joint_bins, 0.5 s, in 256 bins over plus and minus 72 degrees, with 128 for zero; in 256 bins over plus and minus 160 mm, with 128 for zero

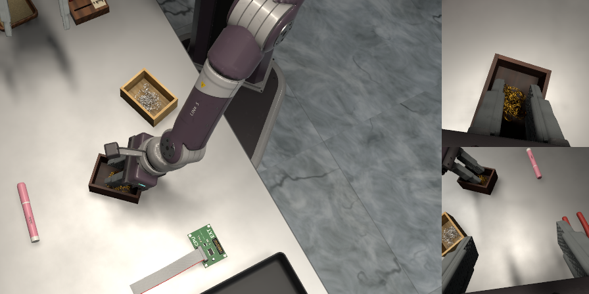R joints 47 5 60 107 93 42 11, 361 -293 1059, 59 35 -73, 53 -85 2, 94. L joints -18 59 48 39 -113 -30 -117, 524 -75 896, 14 -54 -83, -97 -24 -1, 28. Torso joints 868. Camera 957 152 2271, -38 -4 -93, -34 94 10

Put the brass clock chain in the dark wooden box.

128 129 129 127 129 128 127 255 134 92 143 146 122 124 130 148 130
